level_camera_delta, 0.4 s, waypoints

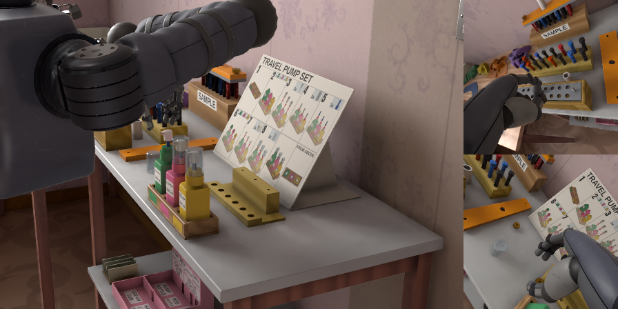R -154 440 1440, 1 100 0, 62 0 78, 44, tips 15 17 124, 24 76 126, 6 76 126, -10 40 63, -22 40 58. L -380 390 1679, 0 100 -1, -53 -1 -85, 0, tips 33 -78 95, 29 -110 121, 5 -41 64, -10 -38 59, -22 -37 55. Base. Camera 1413, 0 34 94, 100 -1 0

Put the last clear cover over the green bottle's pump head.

R473578581501481501499t500501500i500500500m500500500r500500503l500500501 L501500500500500500500t501499500i500500500m500500500r500500500l500500500 B500500500
